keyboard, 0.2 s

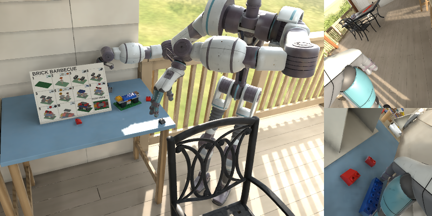R -434 1000 1746, -11 98 18, -88 -1 -48, 78, tips 21 -9 153, 21 124 154, 9 54 93. L 47 677 1041, 0 100 0, 54 0 84, 119, tips 21 14 152, 30 -130 154, 6 -130 154. Base. Camera 1803, 4 56 83, 100 -7 0

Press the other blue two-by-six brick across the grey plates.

R> x3 thumb 0 3 0 index 0 -4 0
